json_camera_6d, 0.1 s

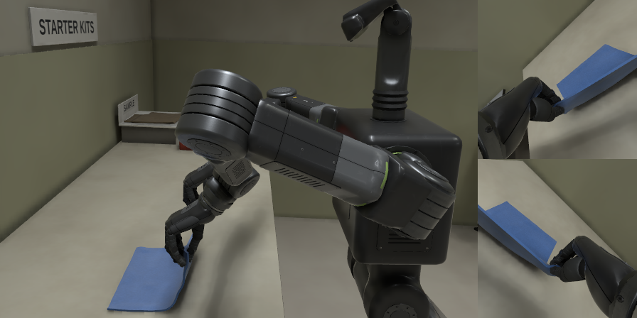R -107 137 1155, -3 95 29, -100 -2 -6, 0, tips 15 38 125, 23 51 126, 4 52 126, -13 47 122, -27 49 109. L -114 207 927, -3 96 29, 100 6 -8, 0, tips 16 -40 125, 20 -53 126, 4 -50 125, -12 -47 122, -27 -49 110. Base. Camera 602, 4 -96 -29
{"right": {"position": [-0.107, 0.137, 1.155], "rotation": [0.050, 0.296, -0.954, -0.998, -0.018, -0.058], "gripper": 0.000, "thumb": [0.015, 0.038, 0.125], "index": [0.023, 0.051, 0.126], "middle": [0.004, 0.052, 0.126], "ring": [-0.013, 0.047, 0.122], "little": [-0.027, 0.049, 0.109]}, "left": {"position": [-0.114, 0.207, 0.927], "rotation": [0.094, -0.286, 0.954, 0.995, 0.059, -0.080], "gripper": 0.000, "thumb": [0.016, -0.040, 0.125], "index": [0.020, -0.053, 0.126], "middle": [0.004, -0.050, 0.125], "ring": [-0.012, -0.047, 0.122], "little": [-0.027, -0.049, 0.110]}, "base": [0.000, 0.000, 0.000]}

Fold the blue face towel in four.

{"right": {"position": [-0.118, 0.139, 1.156], "rotation": [0.050, 0.294, -0.955, -0.999, 0.010, -0.050], "gripper": 0.000, "thumb": [0.018, 0.064, 0.114], "index": [0.020, 0.037, 0.120], "middle": [0.005, 0.045, 0.122], "ring": [-0.013, 0.046, 0.122], "little": [-0.027, 0.049, 0.109]}, "left": {"position": [-0.125, 0.208, 0.927], "rotation": [0.089, -0.282, 0.955, 0.996, 0.032, -0.084], "gripper": 0.000, "thumb": [0.017, -0.065, 0.115], "index": [0.019, -0.038, 0.120], "middle": [0.005, -0.044, 0.122], "ring": [-0.012, -0.047, 0.122], "little": [-0.027, -0.048, 0.110]}, "base": [0.000, 0.000, 0.000]}
